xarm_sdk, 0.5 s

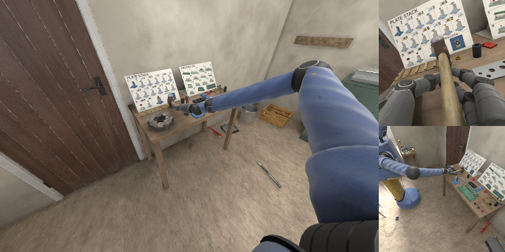R 1021 -138 872, 84 40 -37, 26 -89 -39, 3, tips 0 -10 173, 15 28 180, -15 4 174. Base. Head -14 38. Camera 143 -27 1381, 76 -19 -62, -24 -97 0
arm.set_servo_cartesian([1021.0, -137.6, 872.1, -133.5, -57.9, -25.6])
arm.set_gripper_position(18)
arm.move_thumb(0.0, -9.7, 173.3)
arm.move_index(15.2, 28.3, 180.5)
arm.move_middle(-15.2, 3.8, 174.2)
base.move(0.0, 0.0, 0.0)
head.move(-13.9, 38.0)

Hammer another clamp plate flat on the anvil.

arm.set_servo_cartesian([1019.5, -136.5, 855.6, -130.8, -59.5, -28.0])
arm.set_gripper_position(0)
arm.move_thumb(0.0, 7.0, 164.3)
arm.move_index(15.2, -3.7, 169.1)
arm.move_middle(-15.2, -5.2, 169.9)
base.move(0.0, 0.1, 0.0)
